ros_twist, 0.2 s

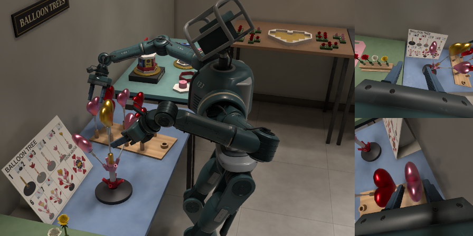R 619 -318 229, 23 51 -83, 91 -42 -1, 54. L 401 426 483, 72 -32 -62, -40 -91 0, 57. Base. Camera 239 1537 1217, -2 -86 -51, -100 1 1

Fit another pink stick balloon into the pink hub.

right_twist: {linear: {x: 0.022, y: 0.046, z: -0.075}, angular: {x: 0.01, y: -0.04, z: 0.00}}
right_gripper: {position: 0.051}
left_twist: {linear: {x: 0.000, y: 0.000, z: 0.000}, angular: {x: 0.00, y: 0.00, z: 0.00}}
left_gripper: {position: 0.057}
cmd_vel: {linear: {x: 0.000, y: 0.000}, angular: {z: 0.00}}
